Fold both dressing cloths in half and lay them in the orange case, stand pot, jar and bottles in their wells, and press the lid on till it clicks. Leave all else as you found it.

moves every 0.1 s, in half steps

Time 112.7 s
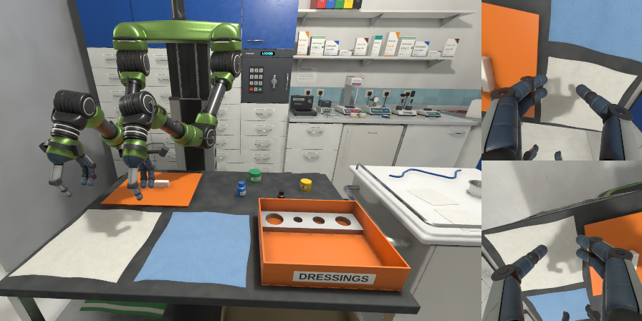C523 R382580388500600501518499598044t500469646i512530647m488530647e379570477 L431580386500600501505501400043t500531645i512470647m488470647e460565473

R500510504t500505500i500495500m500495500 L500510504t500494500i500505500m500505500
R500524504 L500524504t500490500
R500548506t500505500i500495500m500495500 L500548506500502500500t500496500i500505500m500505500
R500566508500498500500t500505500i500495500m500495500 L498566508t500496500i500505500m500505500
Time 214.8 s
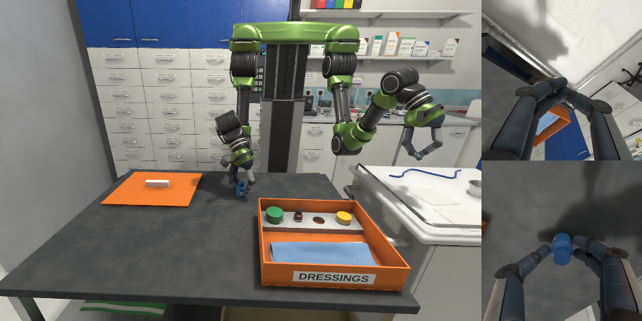C523 R503599422500600500431500573033t500475645i512524647m488524647e502586509 L635558400503598478562481424000t500500640i512500644m488504642e619575478

Rt500505500i500495500m500494500
Rt500505500i500495500m500494500
Rt500499500i500495500m500499500
Rt500503499i500498500m500497499
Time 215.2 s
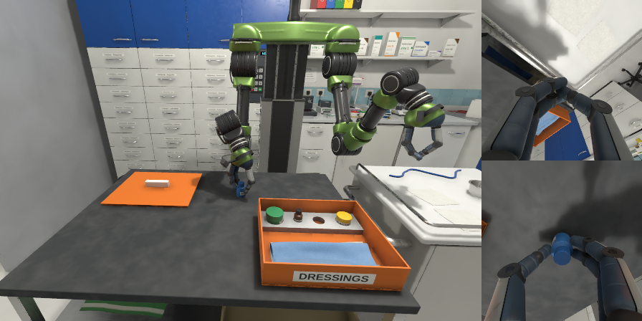C523 R503599422500600500431500573028t500476646i512520647m488521647e502586509 L635558400503598478562481424000t500500640i512500644m488504642e619575478

Rt500508497i500496498m500494497
Rt500514496i500493498m500491497
Rt500510497i500494498m500493498
hold
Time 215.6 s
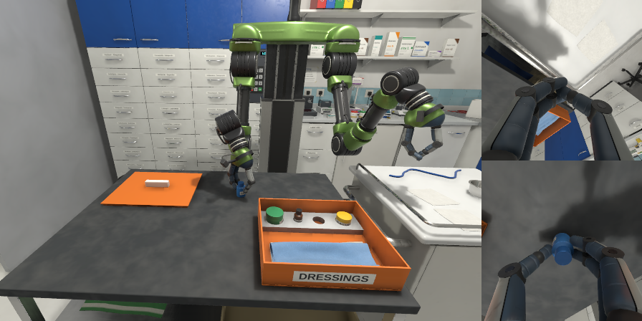C523 R503599422500600500431500573025t500479645i512520647m488520647e502586509 L635558400503598478562481423000t500500640i512500644m488504642e619575478

Rm500492498
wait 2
R500488502
R500476502
R500456502
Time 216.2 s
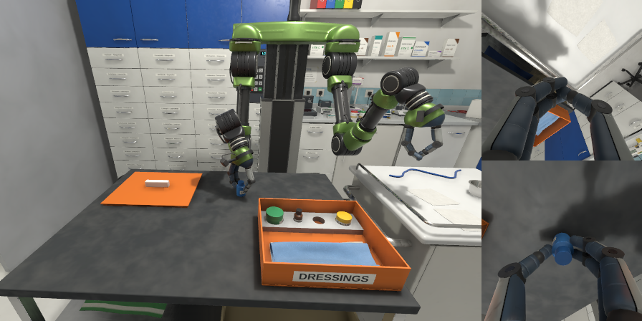C523 R503597422500600500431500573025t500479645i512520647m488520647e502586508 L635558400503598478562481424000t500500640i512500644m488504642e619575478

R500440502
R502426500
R506422496502496500500
R522426485502488500500
